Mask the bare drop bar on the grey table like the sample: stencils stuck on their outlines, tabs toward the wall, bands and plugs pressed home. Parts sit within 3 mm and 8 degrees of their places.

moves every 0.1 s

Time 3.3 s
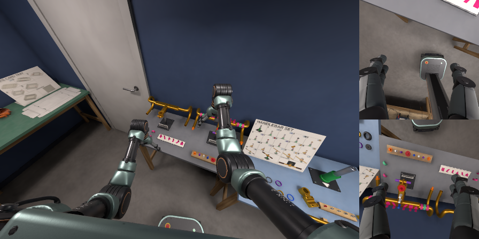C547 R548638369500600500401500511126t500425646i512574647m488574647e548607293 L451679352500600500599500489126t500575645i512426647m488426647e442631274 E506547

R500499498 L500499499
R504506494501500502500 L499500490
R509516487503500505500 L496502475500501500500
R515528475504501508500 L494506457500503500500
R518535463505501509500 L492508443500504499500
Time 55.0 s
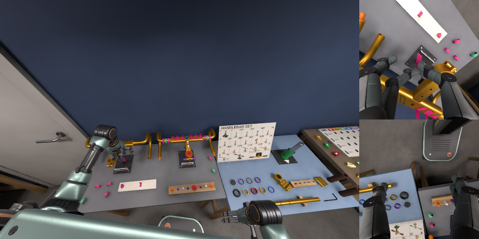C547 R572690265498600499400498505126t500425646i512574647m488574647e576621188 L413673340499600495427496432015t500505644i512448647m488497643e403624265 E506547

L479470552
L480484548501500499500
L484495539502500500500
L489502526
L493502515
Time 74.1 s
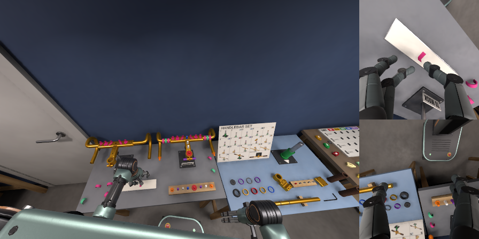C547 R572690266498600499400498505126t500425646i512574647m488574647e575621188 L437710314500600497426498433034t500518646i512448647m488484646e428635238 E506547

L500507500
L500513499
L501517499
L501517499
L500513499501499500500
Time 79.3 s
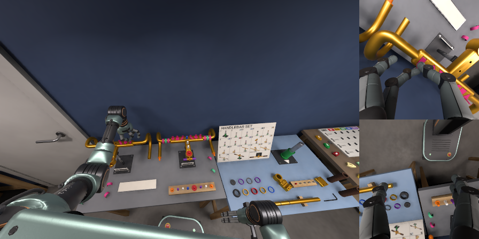C547 R572690265498600499400498505126t500425646i512574647m488574647e576620187 L420670365500600493425495434015t500504644i512448647m488496643e421620290 E506547

hold
hold
L500498498
L500497498t500500499m500504499
L500498497500501500500m500505498
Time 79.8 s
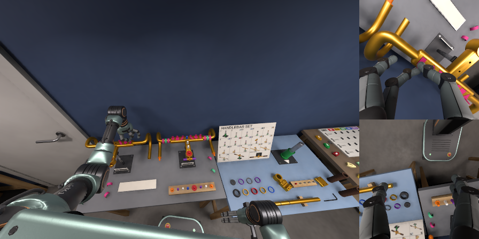C547 R572690265498600499400498505126t500425646i512574647m488574647e576620187 L420670365500600493425495434016t500505644i512448647m488497643e421620290 E506547

Lt500501498m500506497
L501500498500501500500t500499498m500506497
L501500499t500498498m500506497
Lt500495498m500506497
L500500499
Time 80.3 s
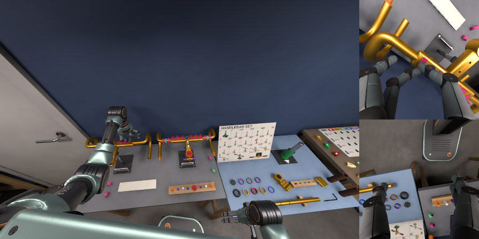C547 R572690265498600499400498505126t500425646i512574647m488574647e576620187 L420670365500600493424495435016t500506643i512448647m488499642e421620290 E506547

hold
hold
hold
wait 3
L500499498
hold
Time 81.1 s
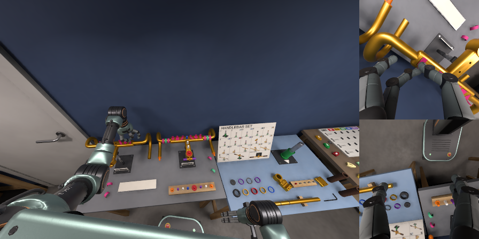C547 R572690265498600499400498505126t500425646i512574647m488574647e576620187 L420671364500600493424495435016t500506643i512448647m488499642e421620290 E506547

Lm500501499
hold
L500498499m500502498
L501497500m500504498
L501497501500501500500m500505498
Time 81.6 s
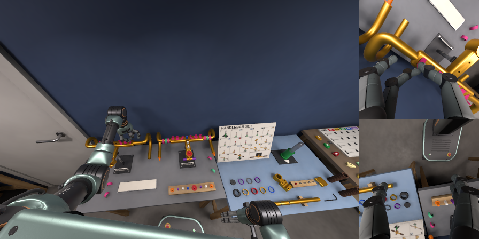C547 R572690265498600499400498505126t500425646i512574647m488574647e576620187 L420670365500600493424495435015t500505643i512448647m488497642e421620290 E506547

L502498501500502500500m500504499
L501500501500502500500
L501501500
hold
hold
hold
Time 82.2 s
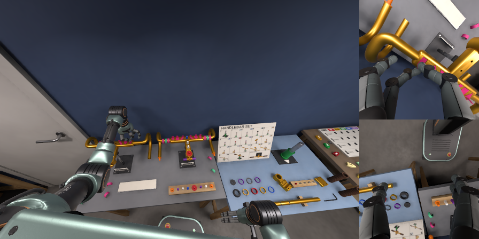C547 R572690265498600499400498505126t500425646i512574647m488574647e576620187 L421670365500600492423495437015t500505643i512448647m488497643e422620290 E506547

Lt500508503m500495502
Lm500494503
Lt500509503
Lt500504502
Lt500499500m500499501
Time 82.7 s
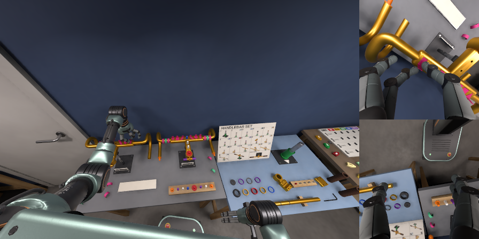C547 R572690265498600499400498505126t500425646i512574647m488574647e576620187 L421670365500600492423495437026t500513646i512448647m488491646e422620290 E506547

Lm500500501
Lt500497499
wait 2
Lt500504500m500497500
hold
Lt500504500
Lt500503500m500496500
Lm500496500
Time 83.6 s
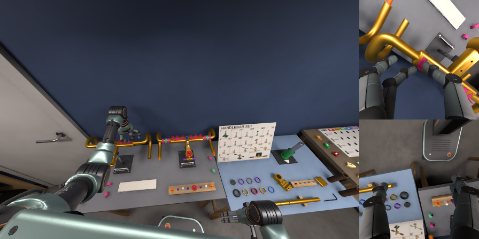C547 R572690265498600499400498505126t500425646i512574647m488574647e576620187 L421670365500600492423495437031t500516646i512448647m488488646e422620290 E506547

Lm500496500
Lt500501500
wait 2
L501499499
L503499500
L505500501
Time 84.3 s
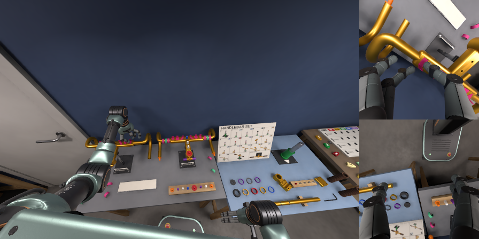C547 R572690265498600499400498505126t500425646i512574647m488574647e576620187 L421670365500600492423495437034t500517646i512448647m488485646e422620290 E506547

L505500501
L503502500
L501503499
L500505498
L500506498m500498501
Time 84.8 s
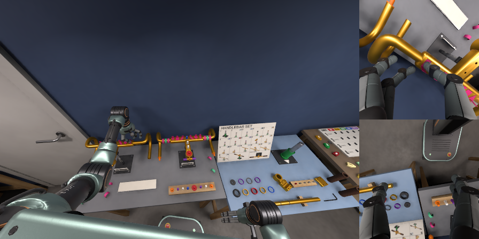C547 R572690265498600499400498505126t500425646i512574647m488574647e575620188 L422672366500600493423495437034t500518645i512448647m488485646e423620291 E506547

L499506498m500497502
Lm500496503
L500506499m500499501
Lt500502501m500501499
L500504499t500502502m500503498
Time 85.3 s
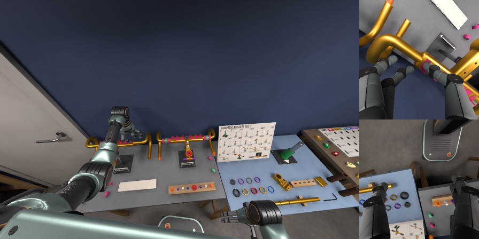C547 R572690266498600499400498505126t500425646i512574647m488574647e575621188 L422672366499600493423495437034t500517645i512448647m488483647e424620292 E506547

L500493498t500503503m500502499
L501482495501501499500t500504504
L507478483502505499500t500502501
L516485467502510497500t500499499
L521503456501514497500t500497498m500499500
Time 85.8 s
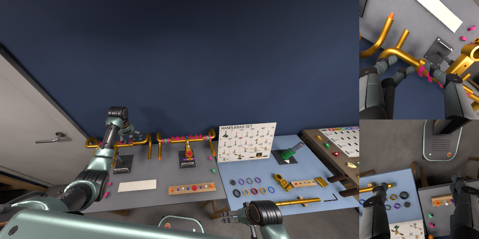C547 R572690265498600498400498505126t500425646i512574647m488574647e576620187 L427666357501600495417498444036t500519647i512448647m488484647e422623284 E506547

L522520452499515497500t500498498
L521532453498515497500
L519535456497515497500
L518536457497514498500
L519536455497514498500
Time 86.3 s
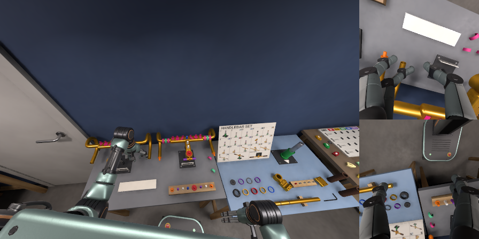C547 R572690265498600498400498505126t500425646i512574647m488574647e576621187 L437682334503599490405500468035t500517645i512448647m488483647e425632263 E506547

L519536454498514498500
L518536454498513497500
L518536455497513497500
L517536456497513498500
L515531463498511498500
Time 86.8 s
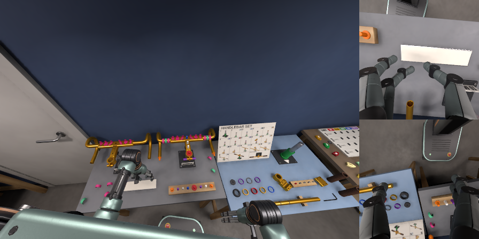C547 R572690266498600499400498505126t500425646i512574647m488574647e575621188 L446701311504599485400503491035t500517645i512448647m488483647e433636244 E506547

L512525470499509498500
L508515480499506499500
L505510486499504500500
L503504494
hold
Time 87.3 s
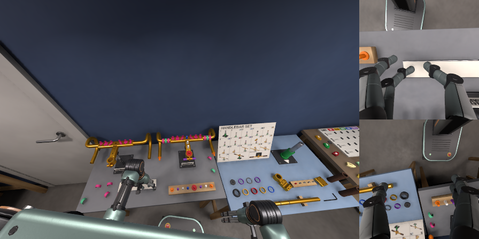C547 R572690266498600499400498505126t500425646i512574647m488574647e575621188 L449707304504599483400504499035t500517645i512448647m488483647e438636236 E506547

hold
L499500500
hold
B498506500
B494516499
B489529499
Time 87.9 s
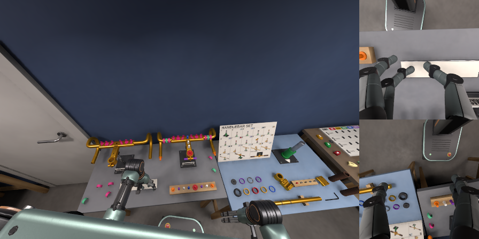C547 R571691265497600498400497505126t500425646i512574647m488574647e574620188 L448707303504599483400504499035t500517645i512448647m488483647e436635236 E506547

B485539499
B482549499
B479556498
B477561498
B476564498
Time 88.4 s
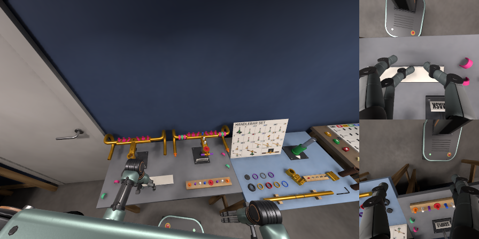C547 R572690266498600499400498505126t500425646i512574647m488574647e579621189 L449708304504599483400504499035t500517645i512448647m488483647e441635237 E506547

L501499499 B477563498
B477561498
B478557498
B481550499
B485542499
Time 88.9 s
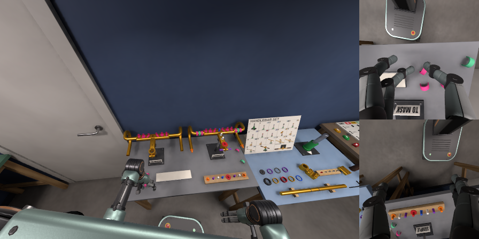C547 R573690266498600499400498505126t500425646i512574647m488574647e579621189 L450708304505599484400505499035t500517645i512448647m488483647e442636237 E506547

L502499500500500500500 B488532499
B492521499
hold
hold
hold
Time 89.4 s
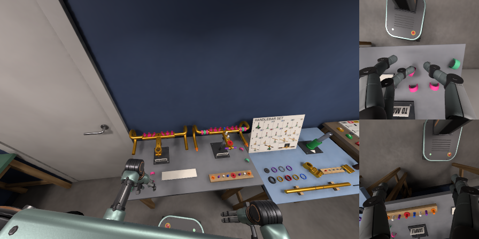C547 R573690266498600499400498505126t500425646i512574647m488574647e576620188 L450707304505599484400505499035t500518645i512448647m488483647e438635236 E506547

hold
hold
hold
L499502509502500500500t500514500i500522499m500486500
L502504522505500501500t500515500i500521499m500485500
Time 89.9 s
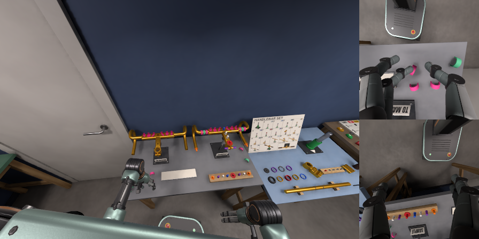C547 R573690266498600499400498505126t500425646i512574647m488574647e576621188 L450708307504599485400504499039t500524646i512458647m488477647e439636237 E506547

L505506536507500502500
L506508542508500502500
L505508540508501502500t500502500
L502506532507501502500
L501504521506500502500
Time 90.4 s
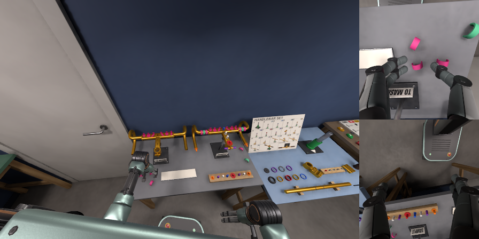C547 R572690265498600499400498505126t500425646i512574647m488574647e575621187 L451712325501600497400501500047t500533645i512468646m488469647e442636248 E506547

L501502513
L500501505502500500500
hold
hold
hold
L501506500
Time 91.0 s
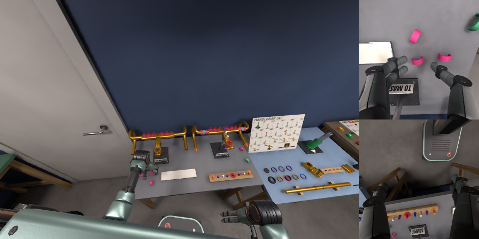C547 R572690266498600499400498505126t500425646i512574647m488574647e575621188 L451713328500600500400500500047t500533645i512468646m488468647e442636250 E506547

L502513500500501500500
L502517500
L500517500500501500500
L500514500
L500508499
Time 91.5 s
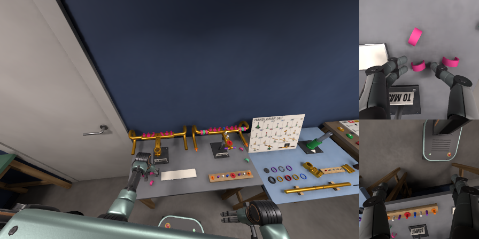C547 R572690265498600499400498505126t500425646i512574647m488574647e575621188 L452720328500600500400500501047t500533645i512468646m488468647e443636253 E506547

L500503499
hold
hold
L500500500
hold
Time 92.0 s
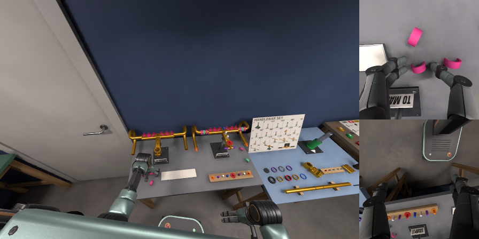C547 R572690266498600499400498505126t500425646i512574647m488574647e575621188 L452722328500600500400500501047t500533645i512468646m488468647e443636254 E506547

hold
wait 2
Lt500493501i500491501m500505501
hold
Lt500492500i500491500m500506500
L499499499t500491499m500507499
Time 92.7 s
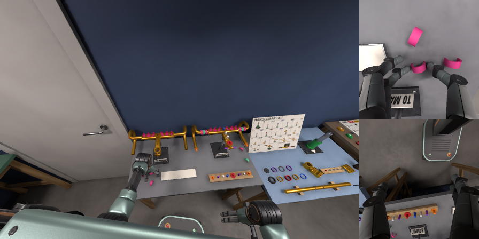C547 R572690266498600499400498505126t500425646i512574647m488574647e575621188 L452722328500600500400500501041t500525646i512459647m488474647e443636254 E506547

Lm500507499
Lm500506500
Lt500497500m500506500
Lt500495500m500506500
Lt500494499m500507499
Lt500492498m500509498
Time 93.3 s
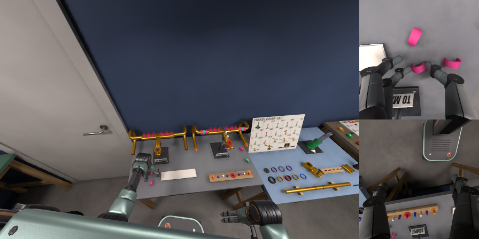C547 R572690266498600499400498505126t500425646i512574647m488574647e575621188 L452721328500600500400500501035t500520646i512458647m488477648e443636254 E506547

Lt500492497
Lt500491496
hold
hold
L499494499
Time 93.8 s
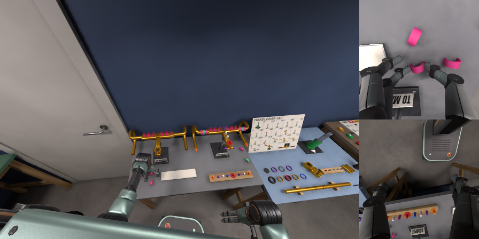C547 R572690266498600499400498505126t500425646i512574647m488574647e575621188 L452721328500600500400500501034t500518645i512458647m488477648e443636253 E506547

L498486500500499500500
L491469505499494500500
L483455512498488500500
L476450519498482500500
L473452523498478500500
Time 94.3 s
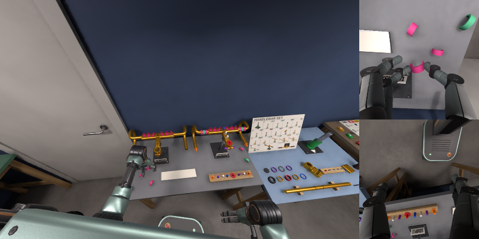C547 R572690266498600499400498505126t500425646i512574647m488574647e575621188 L446705332501600498401500486034t500518645i512458647m488476648e438636255 E506547

L472453526498474501500
L474454528499473501500
L476453530500471500500
L478453530501471499500
L478454533501469499500
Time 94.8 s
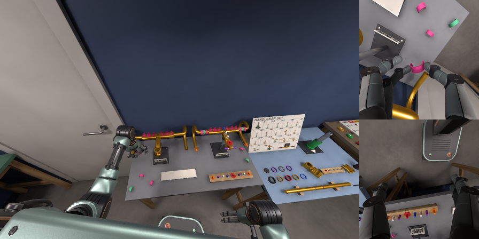C547 R572690265498600499400498505126t500425646i512574647m488574647e576621188 L433681347502600498419500441034t500518645i512458647m488476648e425631269 E506547

L479458535502468499500
L481466542502464500500
L484475546501462500500
L491489540500468501500
L496500531500475502500
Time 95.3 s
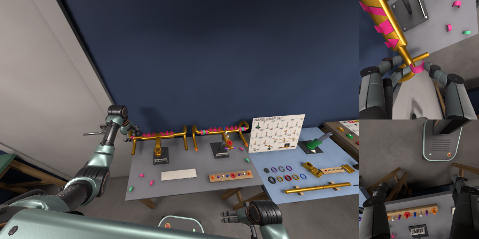C547 R573690265498600499400498505126t500425646i512574647m488574647e576620187 L425666368502600501467501405033t500518645i512458647m488476648e422621289 E506547

L500506518499485502500
L500504510500491501500
L500501503500496501500
hold
hold
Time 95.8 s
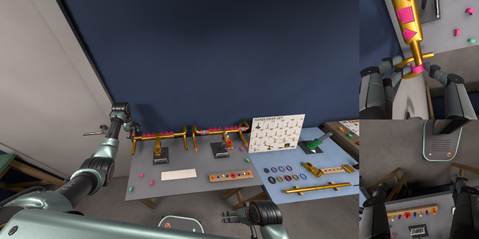C547 R572690265498600499400498505126t500425646i512574647m488574647e576620187 L424668374500600500483500401033t500518645i512458647m488476648e425618295 E506547

hold
hold
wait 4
L500504497501502499500
L500508496502503498500
L500509496
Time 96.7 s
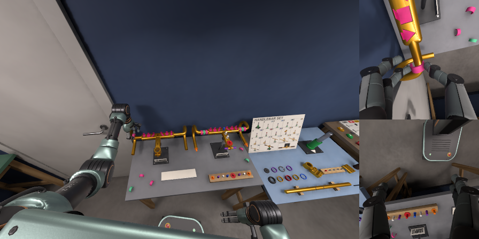C547 R572690265498600499400498505126t500425646i512574647m488574647e575620187 L424670373501600501480501402033t500518645i512458647m488476648e425619293 E506547

L500506498
L500506499
L500506499
L500507499
L500508499
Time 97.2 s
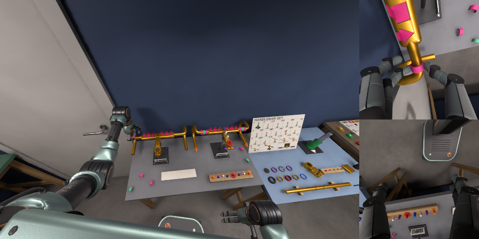C547 R572690265498600499400498505126t500425646i512574647m488574647e576620187 L424674373502600501480502402033t500518645i512458647m488476648e425619293 E506547

L500506499
L500502499
hold
hold
Lt500507500i500508500m500493500
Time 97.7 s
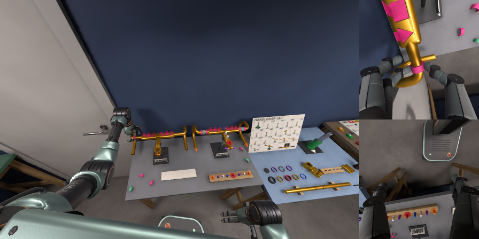C547 R572690266498600499400498505126t500425646i512574647m488574647e575621188 L424676373502600502480502402034t500518645i512458647m488476648e425619293 E506547

L500501499m500494500
Lt500506499i500508500m500493500
Lt500508500m500494500
Lt500510501m500496499
hold
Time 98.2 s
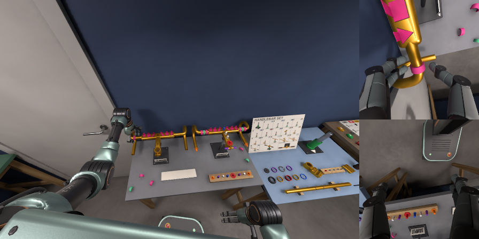C547 R572690265498600499400498505126t500425646i512574647m488574647e576620187 L424676373502600501480502402046t500531645i512467647m488468648e425619293 E506547

Lm500499499
hold
Lm500500499
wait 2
L500492499
L500486499500502500500
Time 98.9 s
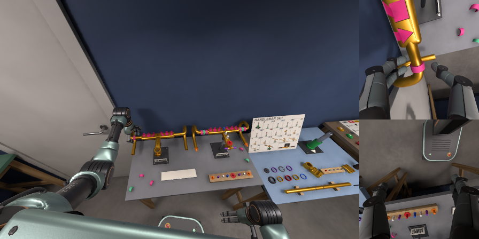C547 R572690265498600499400498505126t500425646i512574647m488574647e576620187 L424674373502600502480502402049t500534646i512467647m488467646e425619293 E506547

L500484499500509501500
L501485500499516501500
L501489501499518501500
L500494501499515501500
L500498499500509501500
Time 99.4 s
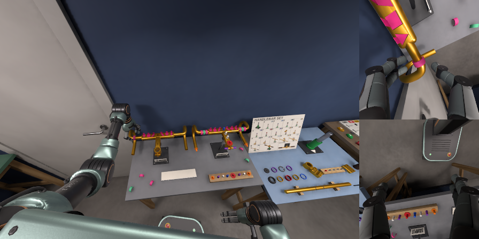C547 R572690265498600499400498505126t500425646i512574647m488574647e575620187 L424669374500600500457500410049t500534646i512467647m488467646e425618294 E506547

hold
hold
hold
Lt500494501m500504501
hold
Lt500493501m500505501
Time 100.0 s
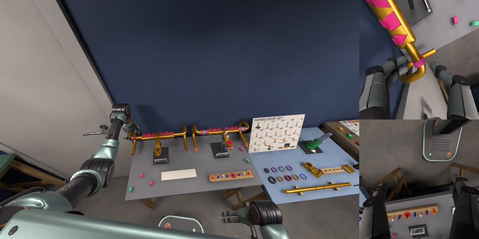C547 R572690265498600499400498505126t500425646i512574647m488574647e576620187 L424670374500600500456500410044t500530646i512467647m488470647e425618294 E506547

Lt500492500m500506500
Lt500492500m500506500
Lt500492500m500506500
Lt500491499m500506500
Lt500491499m500507500
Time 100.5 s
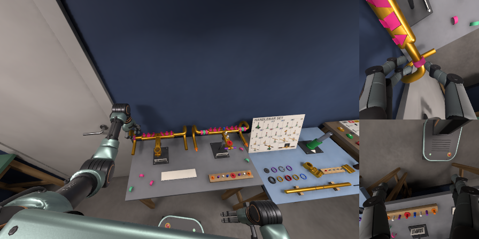C547 R572690265498600499400498505126t500425646i512574647m488574647e576620187 L424670374500600500456500410028t500518646i512467647m488478647e425618294 E506547

Lt500491498m500507499
Lt500491498m500507499
Lt500493498m500507498
Lm500507499
Lm500510498
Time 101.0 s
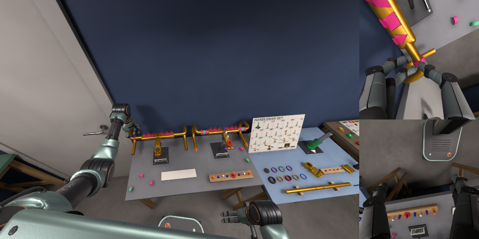C547 R572690265498600499400498505126t500425646i512574647m488574647e576620187 L424670374500600500456500410011t500506644i512467647m488488646e425618294 E506547

L500501499
L500502499
L500505499
L500507499
L500509499
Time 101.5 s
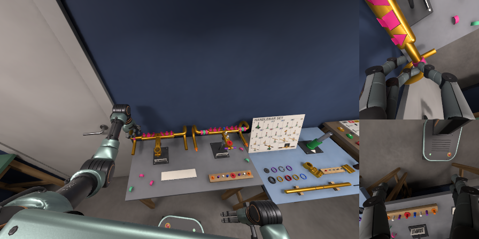C547 R572690265498600499400498505126t500425646i512574647m488574647e575620187 L424671374500600501456500410007t500506643i512467647m488495645e426618294 E506547

L500514499t500500501m500501499
L501519499m500502499
L501523499t500499502
L501524500t500500503
Lt500501504m500503499
